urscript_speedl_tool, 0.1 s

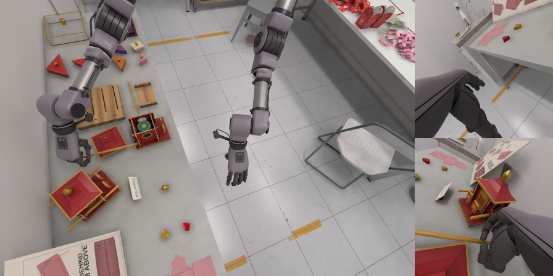R -381 725 238, 12 99 4, -3 5 -100, 0, tips 15 35 108, 21 51 109, 5 45 63, -12 43 55, -27 39 54. L 168 756 215, 0 100 0, -10 0 100, 96, tips 15 12 123, 26 -105 124, 5 -106 125, -16 -106 122, -40 -102 103. Base. Camera 1570, 9 90 42, 99 -10 0

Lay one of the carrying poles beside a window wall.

speedl(in_tool([0.033, -0.008, -0.001, 0.00, 0.00, 0.00]), a=5) # right
rq_move(255) # right
set_thumb([0.000, 0.000, 0.000]) # right
set_index([0.000, 0.000, 0.000]) # right
set_middle([0.000, 0.000, 0.000]) # right
set_ring([0.000, 0.000, 0.000]) # right
set_little([0.000, 0.000, 0.000]) # right
speedl(in_tool([0.000, 0.000, 0.000, 0.00, 0.00, 0.00]), a=5) # left
rq_move(0) # left
set_thumb([0.000, 0.000, 0.000]) # left
set_index([0.000, 0.000, 0.000]) # left
set_middle([0.000, 0.000, 0.000]) # left
set_ring([0.000, 0.000, 0.000]) # left
set_little([0.000, 0.000, 0.000]) # left
set_base([0.000, 0.000, 0.00])
